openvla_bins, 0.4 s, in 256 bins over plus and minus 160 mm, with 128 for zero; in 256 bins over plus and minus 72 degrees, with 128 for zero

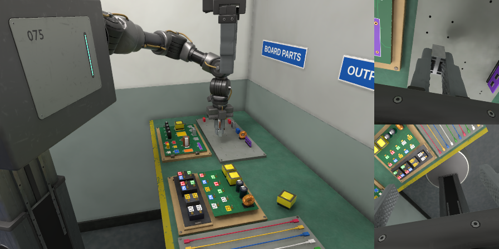R 74 -117 429, 3 91 42, -20 42 -89, 110. L 147 30 1103, 4 91 42, 98 -11 16, 15. Base. Camera 564, -3 -91 -42

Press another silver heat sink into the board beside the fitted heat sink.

128 128 128 128 128 128 255 63 122 151 128 128 128 0 128 128 128
